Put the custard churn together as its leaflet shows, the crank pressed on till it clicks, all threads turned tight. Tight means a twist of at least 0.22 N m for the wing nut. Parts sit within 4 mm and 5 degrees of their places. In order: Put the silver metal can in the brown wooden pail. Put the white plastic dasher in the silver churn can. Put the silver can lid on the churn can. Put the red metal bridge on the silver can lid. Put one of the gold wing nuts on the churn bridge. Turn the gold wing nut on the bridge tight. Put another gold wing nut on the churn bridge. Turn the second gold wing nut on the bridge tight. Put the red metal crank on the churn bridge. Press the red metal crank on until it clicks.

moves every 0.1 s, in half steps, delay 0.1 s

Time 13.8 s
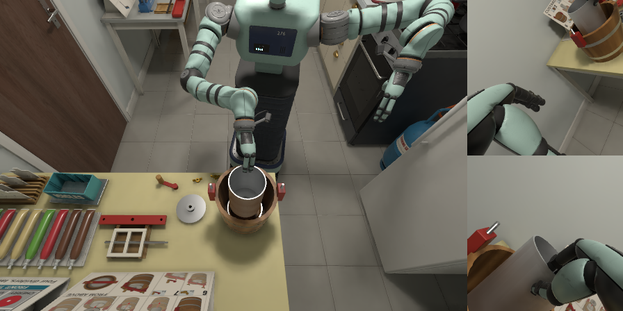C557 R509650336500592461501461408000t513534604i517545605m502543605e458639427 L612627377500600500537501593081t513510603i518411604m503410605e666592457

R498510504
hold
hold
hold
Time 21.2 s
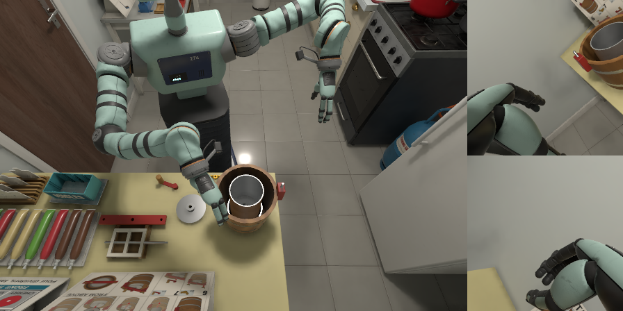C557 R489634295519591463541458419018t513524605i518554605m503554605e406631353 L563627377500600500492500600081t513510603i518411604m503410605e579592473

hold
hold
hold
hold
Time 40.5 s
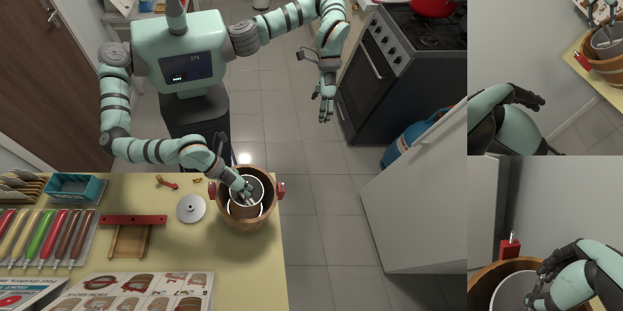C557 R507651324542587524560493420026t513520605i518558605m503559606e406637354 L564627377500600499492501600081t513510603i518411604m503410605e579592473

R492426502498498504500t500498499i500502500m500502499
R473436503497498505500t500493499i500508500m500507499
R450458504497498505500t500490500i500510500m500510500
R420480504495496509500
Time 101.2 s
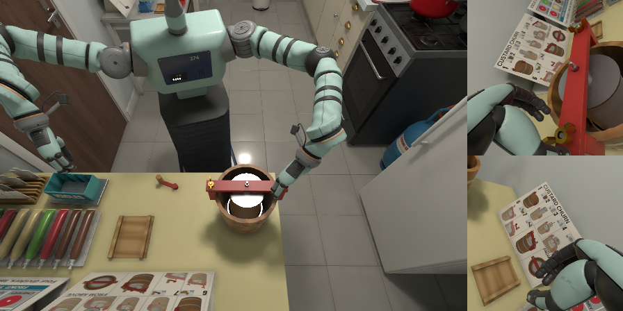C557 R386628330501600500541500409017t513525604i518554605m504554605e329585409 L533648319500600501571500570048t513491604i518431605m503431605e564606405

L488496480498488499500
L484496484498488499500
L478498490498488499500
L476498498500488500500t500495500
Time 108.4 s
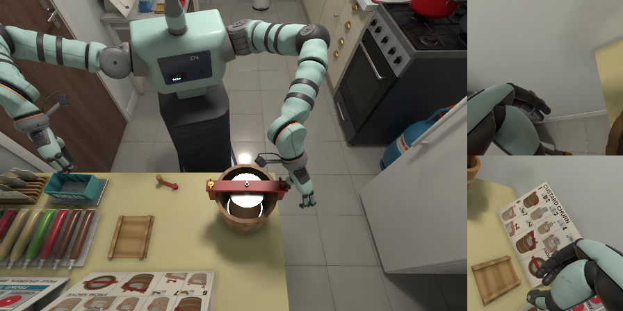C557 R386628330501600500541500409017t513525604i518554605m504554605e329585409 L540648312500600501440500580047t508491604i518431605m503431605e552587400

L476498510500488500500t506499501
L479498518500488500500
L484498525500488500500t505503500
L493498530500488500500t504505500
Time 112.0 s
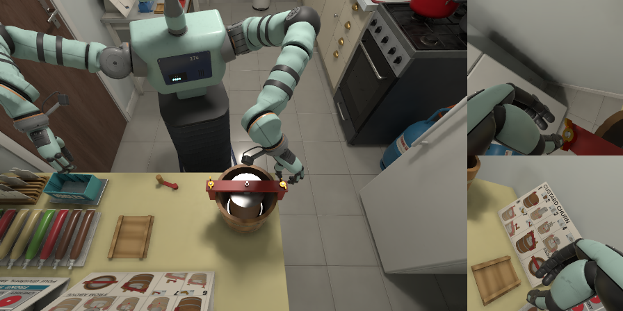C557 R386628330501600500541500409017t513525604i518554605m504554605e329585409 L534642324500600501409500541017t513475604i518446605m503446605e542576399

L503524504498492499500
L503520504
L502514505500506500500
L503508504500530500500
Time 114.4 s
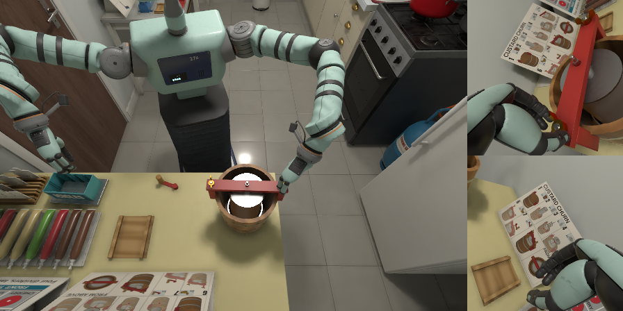C557 R386628330501600500541500409017t513525604i518554605m504554605e329585409 L535649322500600499565500576019t521476604i517444606m503446605e568602410

Lt492488497i501510497m500504499
L502498505500496500500t493484495i501513496m500505498e498494499
L501498507500470500500t493484495e501474510
L500498509502444501500t493487496i501512497
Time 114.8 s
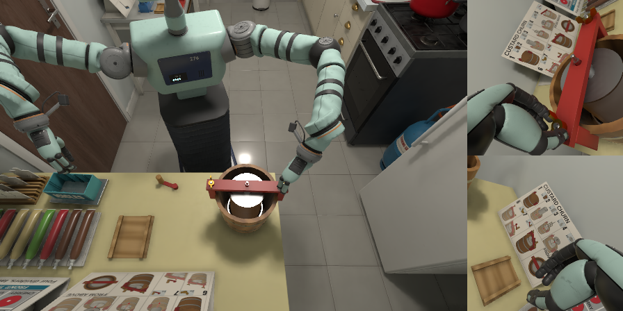C557 R386628330501600500541500409017t513525604i518554605m504554605e329585409 L536649322501600500560500580013t521473604i517445605m503450604e568601410

L498496508502428501500t493491498i500509498m500500501
L496496507500424500500t495494498i500508498m500499501
L497494505498432499500t496501500i500503499m500495502
L500488504498448499500t497510501i500495500m500490501
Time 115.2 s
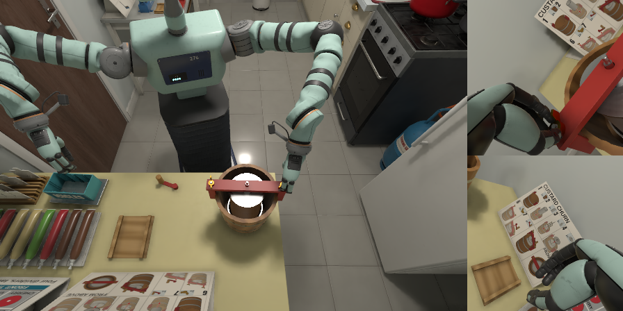C557 R386628330501600500541500409017t513525604i518554605m504554605e329585409 L535649323500600500512500599008t515469603i518447605m503450604e567591413

L500472504500474500500t498516502i500490500m500488501
L492458507i500489500
L466458511i500494500m500495500
L438466516500504500500
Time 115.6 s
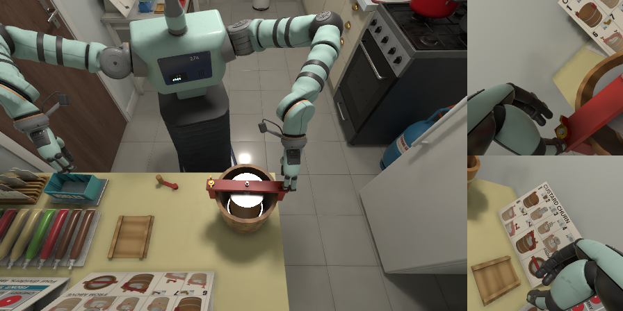C557 R386628330501600500541500409017t513525604i518554605m504554605e329585409 L533643324500600500494500600032t513482605i518438605m503438605e564585413

L411472524500506500500e471470486
L393476528500508500500e460464481
L385480530500510500500
L382482531500510500500
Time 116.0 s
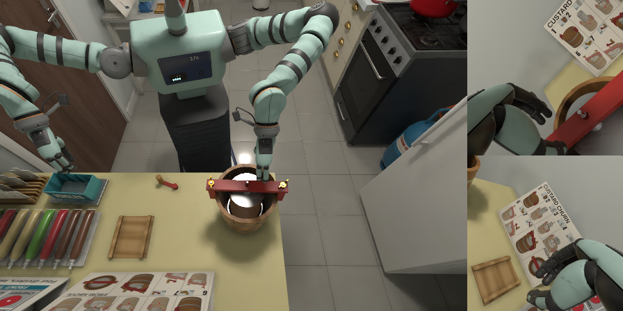C557 R386628330501600500541500409017t513525604i518554605m504554605e329585409 L513637329501600500499500600035t513484605i518437605m503437605e558578411

L384484532502510501500
L385484530502510501500
L382484531500512500500
L382486531499512502500
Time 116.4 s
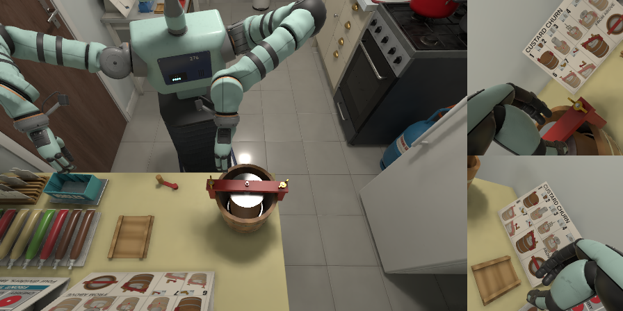C557 R386628330501600500541500409017t513525604i518554605m504554605e329585409 L486635335501600500507500600035t513484605i518437605m503437605e546572405

L384494532501512503500
L384502532501512503500e420488472
L387514531499514502500e416492474
L392530530500514500500e416508470
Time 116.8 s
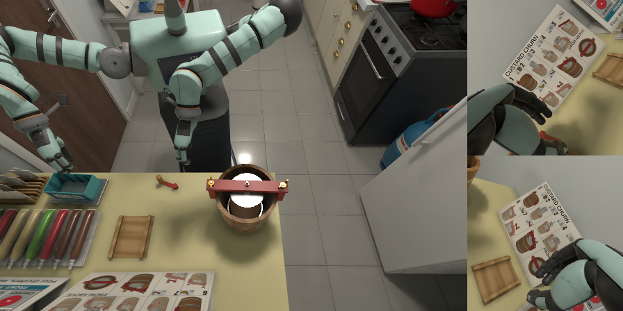C557 R386628330501600500541500409017t513525604i518554605m504554605e329585409 L460635342501600500516499599035t513484605i518437605m503437605e530568399

L401550526500512500500
L417570523499512502500
L440592517499512502500
L461608513499512502500
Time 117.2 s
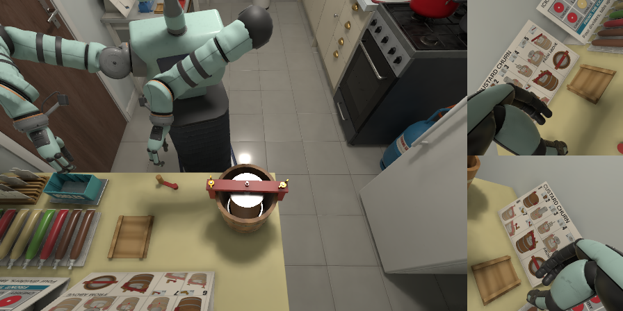C557 R385628330501600500541500409017t513525604i518554605m504554605e329585409 L439648347501600500525499597035t513484605i518437605m503437605e512572392

L480616507499510502500
L493618505499510502500
L500616504499510502500
L503608504499508502500
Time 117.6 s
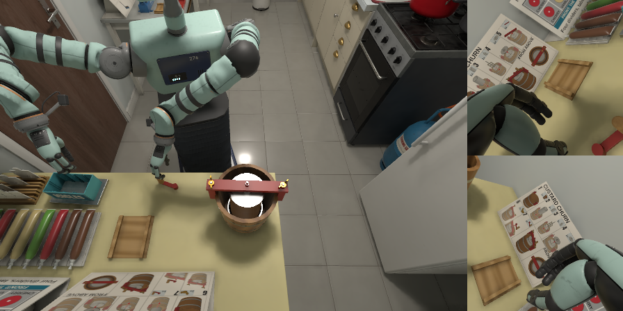C557 R386628330501600500541500409017t513525604i518554605m504554605e329585409 L435674348501600501533499594035t513484605i518437605m503437605e505587385

L504592502499506502500e491574484
L504572502
L504552502
L504534502499502502500
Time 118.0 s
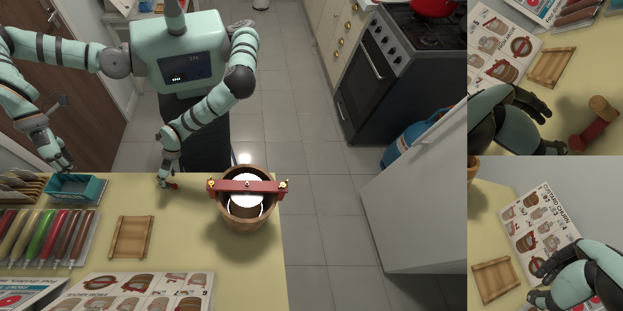C557 R386628330501600500541500409017t513525604i518554605m504554605e329585409 L435693348501600501536499593035t513484605i518437605m503437605e503603381

hold
hold
L502498501
hold
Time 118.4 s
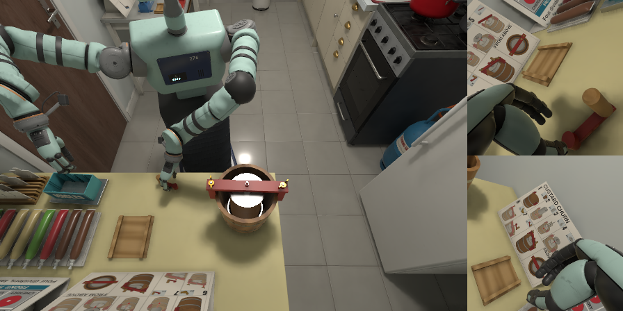C557 R386628330501600500541500409017t513525604i518554605m504554605e329585409 L435696348500600500537500593035t513484605i518437605m503437605e503608380

L503502504
L505514503498500499500
L507528504
L505538503
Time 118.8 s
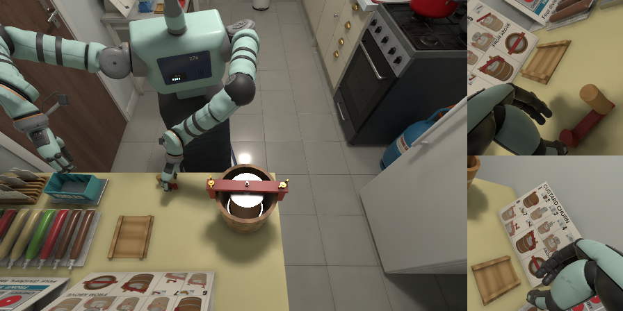C557 R386628330501600500541500409017t513525604i518554605m504554605e329585409 L435699348501600500537500593035t513484605i518437605m503437605e503609380

L504540502t500495500i500503500m500503500
L503532504t500494500i500504500m500505500
L501520503t500494500i500504500e490518501
L501508503t500495500i500504500m500505500
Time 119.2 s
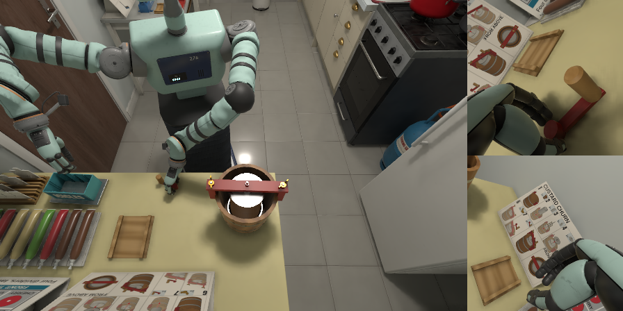C557 R386628330501600500541500409017t513525604i518554605m504554605e329585409 L436707348501600500537500593028t513480605i518440605m503440605e503617380

Lt500495500i500504500m500505500
Lt500495500i500504500m500505500
L502496501500498500500t500495500i500504500m500505500
Lt500499500i500504500m500505500
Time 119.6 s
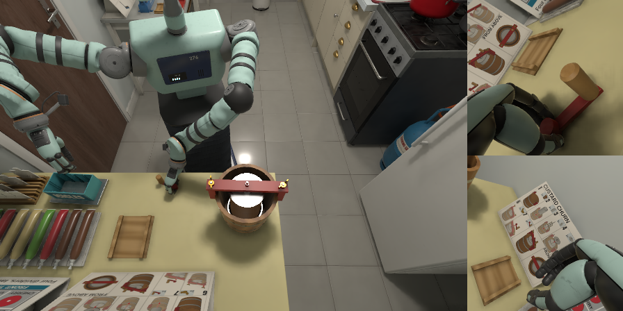C557 R386628330501600500541500409017t513525604i518554605m504554605e329585409 L436708348501600500537500593018t513475605i518444605m503446605e502617380

Lt500497499i500501500m500501500
Lt500490497i500504499m500501499
Lt501483494i500507497m501503498
Lt501482494i499509497m501505498
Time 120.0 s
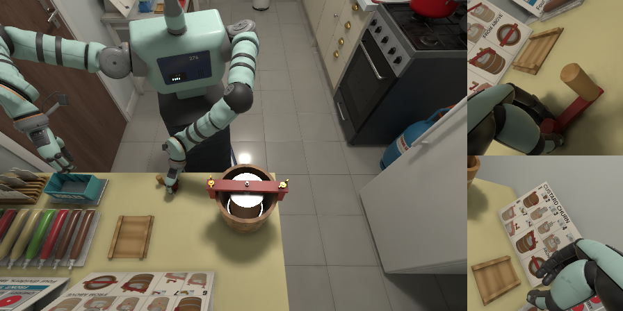C557 R386628330501600500541500409017t513525604i518554605m504554605e329585409 L436708348501600500536500593016t513474605i518445605m503446605e502617380

Lt501485495m501506498
Lt501490497i499507498
L501494503
L501486503m500505498
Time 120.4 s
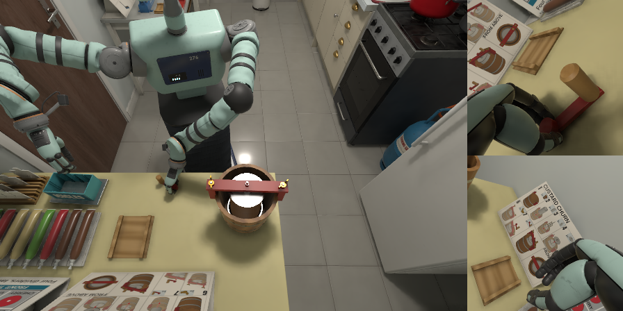C557 R386628330501600500541500409017t513525604i518554605m504554605e329585409 L436708348501600500536500593015t513473604i517446605m504446605e502617380

L501472503
L501452503
L502422501499498502500
L504398502501494503500e511418506
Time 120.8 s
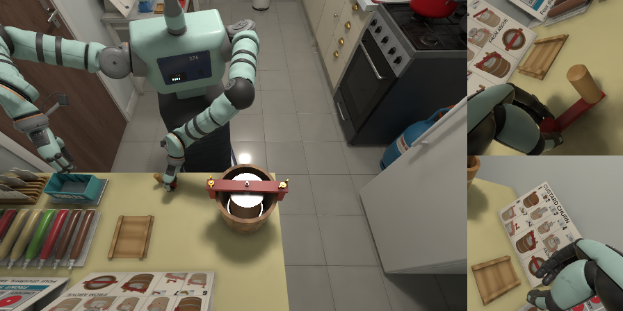C557 R386628330501600500541500409017t513525604i518554605m504554605e329585409 L436700348501600500536500593015t513473604i518446605m504446605e503613380

L504380502503492504500t500487496i500508498m500505498e511404513
L504372502502492505500t500485495i500509497m500506498e516402520
L507370499502490505500t501484495i500510497
L513370498503490504500
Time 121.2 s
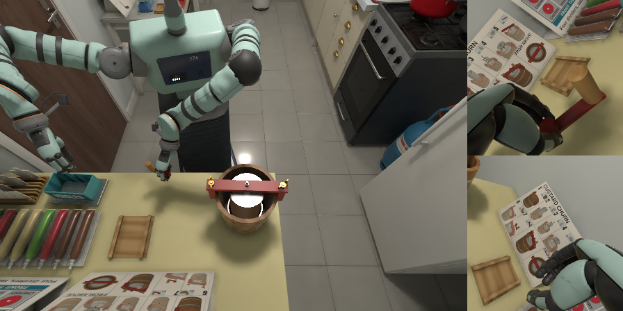C557 R386628330501600500541500409017t513525604i518554605m504554605e329585409 L436675348497600500531501595014t513473604i518446605m503447605e506593383

L524370493502490505500
L541378488502488505500
L565394481502488505500
L587412470502488505500
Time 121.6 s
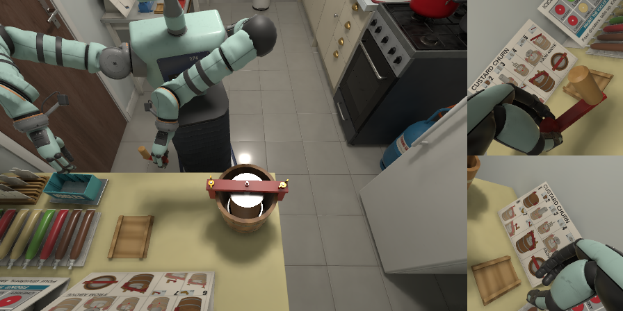C557 R386628330501600500541500409017t513525604i518554605m504554605e329585409 L443648346493600500523501597014t513473604i518446605m503446605e514576390

L604434464502486505500
L615456461501486507500
L619474458501488507500
L621486459500490504500e574518527
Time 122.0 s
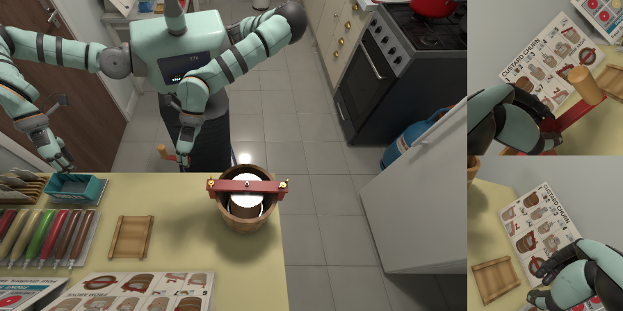C557 R386628330501600500541500409017t513525604i518554605m504554605e329585409 L466636337488599500513502599014t513473604i518446605m503446605e533572397

L621492459500490504500
L619494458500490504500
L612498463501490503500
L598502467501492503500
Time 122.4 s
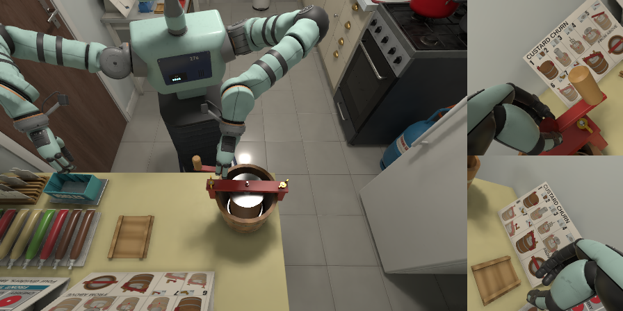C557 R386628330501600500541500409017t513525604i518554605m504554605e329585409 L491635327484599499506501600014t513473604i518446605m503446605e549577404

L578508474499494502500
L555514482
L529520493t501486495i499509497
L510522499t501490497i499506498m500505498
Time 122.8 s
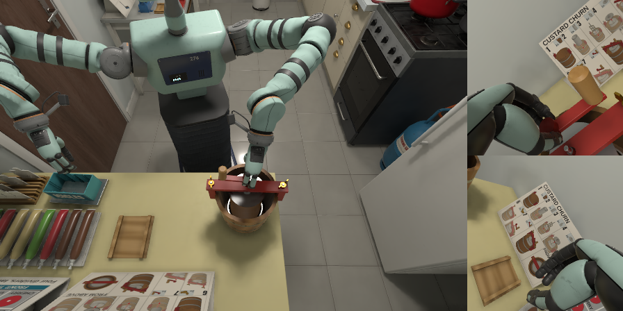C557 R386628330501600500541500409017t513525604i518554605m504554605e329585409 L507638322483599499502501600014t513473604i518446605m503446605e557583406

L502512501500498500500
hold
Lt500489497
hold
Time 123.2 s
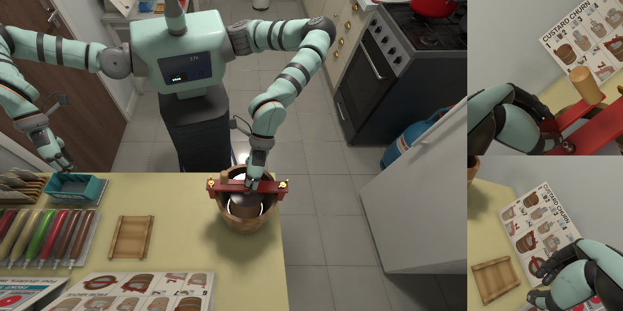C557 R386628330501600500541500409017t513525604i518554605m504554605e329585409 L507641321483599499501501600014t514473605i518446605m503447605e557585406

L501498507
L500502516
L502506522
L500510516498502499500
